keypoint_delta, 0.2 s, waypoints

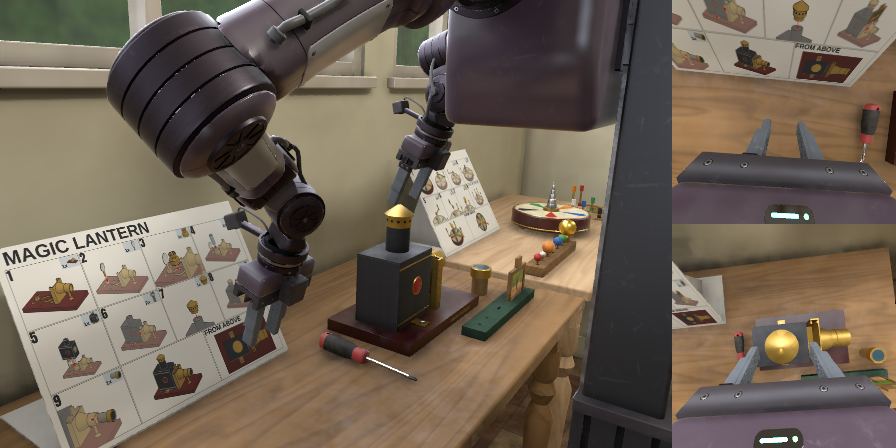R 139 215 1075, -31 93 22, 61 1 80, 72. L -101 358 758, -24 95 21, 59 -3 80, 37. Base. Camera 1292, 0 25 97, 100 -2 0

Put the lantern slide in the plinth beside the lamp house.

R509487537527503534496505465 L500500500 B500500500
